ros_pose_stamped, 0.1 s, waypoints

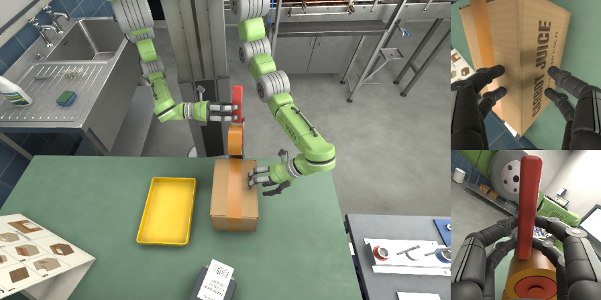R 357 112 306, 16 99 0, 80 -13 58, 15, tips 19 -14 146, 18 16 146, -18 13 145, -18 -18 146. L 579 164 146, -10 -64 -76, 13 75 -65, 60, tips 18 38 147, 18 -38 147, -18 -38 147, -18 38 147. Base. Camera 938 44 897, -58 2 -82, 10 99 -5
right_pose: {position: {x: 0.3574, y: 0.1116, z: 0.3062}, orientation: {x: -0.374, y: -0.602, z: -0.652, w: 0.269}}
right_gripper: {position: 0.0150}
right_thumb: {thumb_x: 0.0193, thumb_y: -0.0145, thumb_z: 0.1456}
right_index: {index_x: 0.0184, index_y: 0.0165, index_z: 0.1457}
right_middle: {middle_x: -0.0184, middle_y: 0.0127, middle_z: 0.1451}
right_ring: {ring_x: -0.0184, ring_y: -0.0184, ring_z: 0.1461}
left_pose: {position: {x: 0.5791, y: 0.1642, z: 0.1460}, orientation: {x: -0.076, y: -0.936, z: 0.343, w: 0.023}}
left_gripper: {position: 0.0599}
left_thumb: {thumb_x: 0.0184, thumb_y: 0.0382, thumb_z: 0.1470}
left_index: {index_x: 0.0184, index_y: -0.0377, index_z: 0.1468}
left_middle: {middle_x: -0.0184, middle_y: -0.0377, middle_z: 0.1468}
left_ring: {ring_x: -0.0184, ring_y: 0.0377, ring_z: 0.1468}
base: {forward: 0.0000, left: 0.0000, turn_left: 0.000}

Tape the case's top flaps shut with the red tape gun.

right_pose: {position: {x: 0.3775, y: 0.1078, z: 0.3791}, orientation: {x: -0.417, y: -0.570, z: -0.632, w: 0.319}}
right_gripper: {position: 0.0003}
right_thumb: {thumb_x: 0.0192, thumb_y: 0.0155, thumb_z: 0.1283}
right_index: {index_x: 0.0174, index_y: -0.0269, index_z: 0.1172}
right_middle: {middle_x: -0.0184, middle_y: -0.0248, middle_z: 0.1205}
right_ring: {ring_x: -0.0184, ring_y: 0.0298, ring_z: 0.1123}
left_pose: {position: {x: 0.5758, y: 0.1645, z: 0.1384}, orientation: {x: -0.076, y: -0.940, z: 0.331, w: 0.024}}
left_gripper: {position: 0.0592}
left_thumb: {thumb_x: 0.0184, thumb_y: 0.0372, thumb_z: 0.1470}
left_index: {index_x: 0.0184, index_y: -0.0369, index_z: 0.1468}
left_middle: {middle_x: -0.0184, middle_y: -0.0368, middle_z: 0.1468}
left_ring: {ring_x: -0.0184, ring_y: 0.0367, ring_z: 0.1468}
base: {forward: -0.0001, left: 0.0003, turn_left: 0.000}
